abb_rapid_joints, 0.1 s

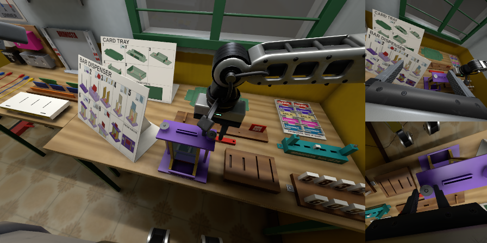R joints 99 24 -100 112 -86 81 -83, 370 -48 193, 2 -1 -100, 18 98 -1, 38. L joints 17 60 51 137 -79 100 30, 319 315 446, 77 -41 -50, -33 -91 24, 110. Torso joints 433. Base. Camera 118 10 523, 65 8 -75, 12 -99 0
T_ROB_R: MoveAbsJ [98.7,24.5,-100.4,111.6,-86.1,81.5,-83.5], vmax, fine, tool0;
T_ROB_R: g_MoveTo 38.2;
T_ROB_L: MoveAbsJ [17.2,60.2,50.5,136.7,-79.0,99.9,30.3], vmax, fine, tool0;
T_ROB_L: g_MoveTo 110.0;
Set_torso [432.6];
Set_base [0.0,0.0,0.0];

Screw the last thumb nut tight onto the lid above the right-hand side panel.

T_ROB_R: MoveAbsJ [98.3,24.6,-100.2,111.4,-86.1,81.3,-109.8], vmax, fine, tool0;
T_ROB_L: MoveAbsJ [17.1,59.8,50.6,136.8,-79.2,100.0,30.1], vmax, fine, tool0;
Set_torso [433.9];
Set_base [-0.1,0.0,0.0];
